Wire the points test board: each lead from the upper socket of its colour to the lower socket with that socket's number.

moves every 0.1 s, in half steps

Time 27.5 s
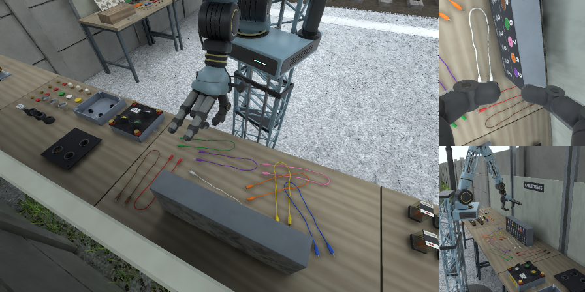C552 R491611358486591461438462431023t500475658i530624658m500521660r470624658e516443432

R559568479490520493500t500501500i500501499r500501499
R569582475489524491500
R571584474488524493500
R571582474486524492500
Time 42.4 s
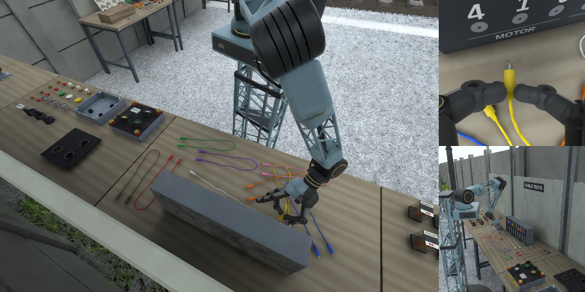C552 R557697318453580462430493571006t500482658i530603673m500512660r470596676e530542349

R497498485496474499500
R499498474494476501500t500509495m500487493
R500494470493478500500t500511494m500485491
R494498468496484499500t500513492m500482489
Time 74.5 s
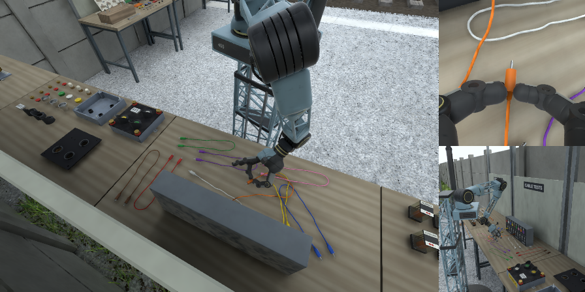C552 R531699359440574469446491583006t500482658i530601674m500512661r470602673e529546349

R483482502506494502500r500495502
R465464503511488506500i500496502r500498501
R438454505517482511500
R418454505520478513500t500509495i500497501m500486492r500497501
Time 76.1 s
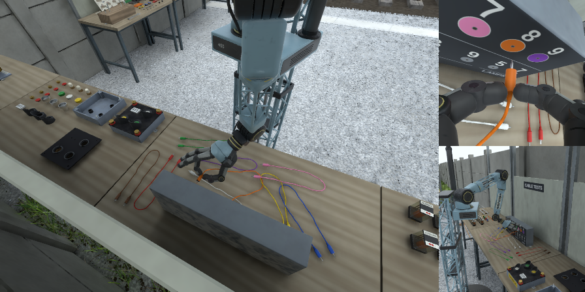C552 R477673350428557460430437535006t500482658i530595676m500512661r470594676e519521355

Rt500513492i500496501m500480488r500497501
Rt500509495i500495502m500486492r500496502
Ri500498501r500498501
Ri500501500
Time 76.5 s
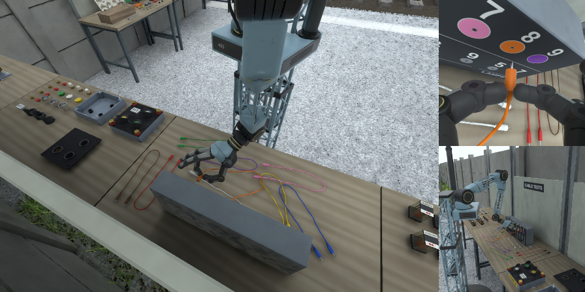C552 R477673350428557460431437535006t500482658i530591678m500512661r470592677e520521355

R498500496501500498500r500502499
R496500492
R493500490501502498500
R493500490
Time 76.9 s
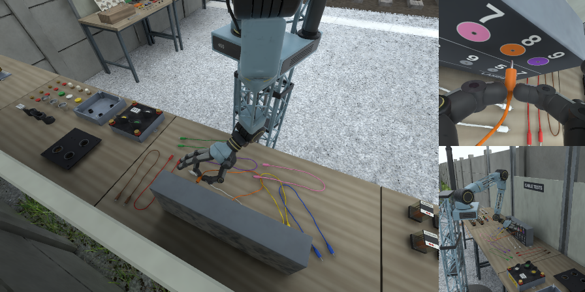C552 R476673349428558461430437535006t500482659i530593677m500512661r470593677e519520355

R494498491501500498500
R494498491i500501499r500501500
R494500491
R496502492
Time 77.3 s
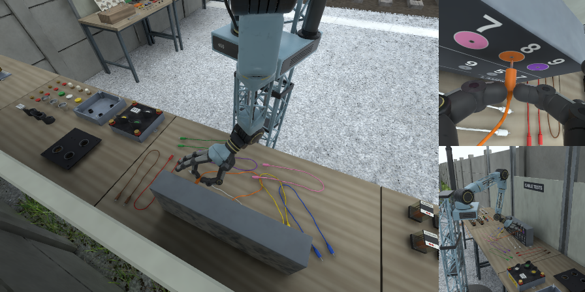C552 R475673347429558461430438535006t500482659i530593677m500512661r470594676e518519356

R495500494
R495500494
R495500494
R496500495
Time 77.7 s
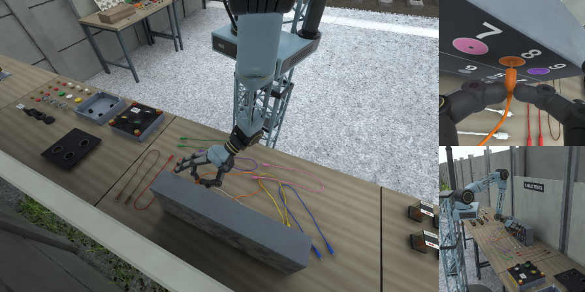C552 R474673345429558461430438535006t500482658i530594676m500512661r470595677e517519356

Rt500510494i500501500
Rt500511493m500483490
Rt500513492m500480488
Rt500515491m500478486
Rt500518489m500474482
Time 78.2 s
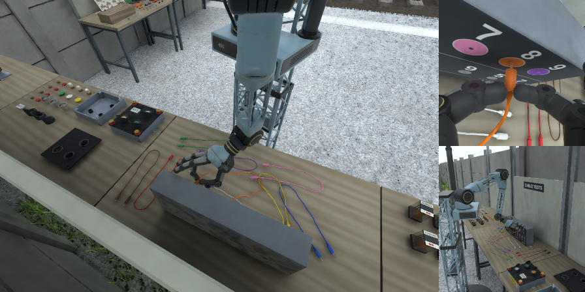C552 R474673345429558461430438535006t500483658i530595676m500512661r470595677e517519356

R496498495t500519488m500472480
R494498491t500519487
R494498488m500471479
R494500491t500515491m500477486
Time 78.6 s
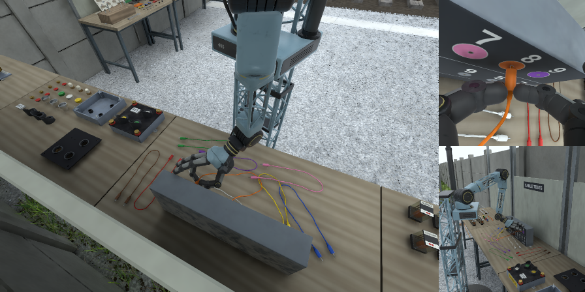C552 R474673344429558461430438535006t500483658i530595676m500512661r470595677e517518356

R496498492t500505497m500492496
Rt500499500m500500501
Rm500501500
Rt500498500
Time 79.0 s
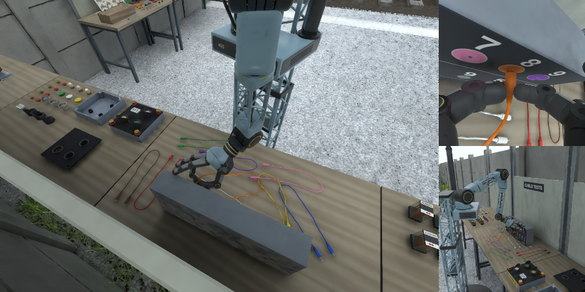C552 R473673343429558461430438535006t500482658i530595676m500512661r470595677e517518356

R499500502m500502499
Rt500496500m500504500
Rt500496500m500504500
Ri500504498m500504500r500504498
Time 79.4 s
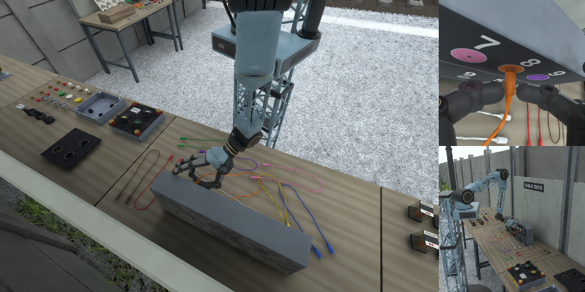C552 R473673343429558461430438535013t500479658i530595676m500516661r470595677e517518356

Rt500500499i500515492r500516491
Rt500502499i500517491r500517491
R500502503502502501500i500516490m500500499r500516490
R502504507t500502500i500516489m500500499r500516489
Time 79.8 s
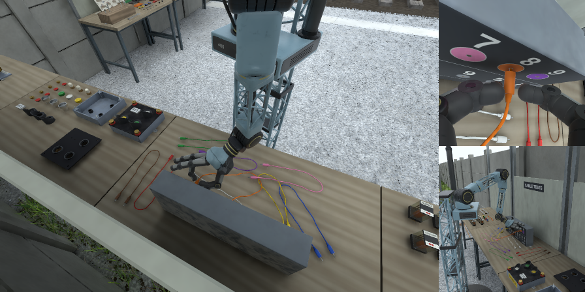C552 R473673344428558462431437535014t500480657i530612667m500517661r470612667e517518356

R503504510501504498500i500513490r500513490
R502506514502506497500i500510492m500498500r500511491
R497508513t500505500m500495500
R497510510503502500500
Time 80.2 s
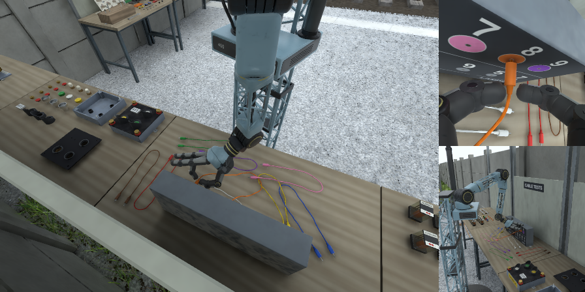C552 R473675346428559465431437536009t500482658i530622660m500514660r470622659e517519356

Rm500495500r500502498
R499502502t500499500m500495500
Rm500495500
Rt500503498m500495497
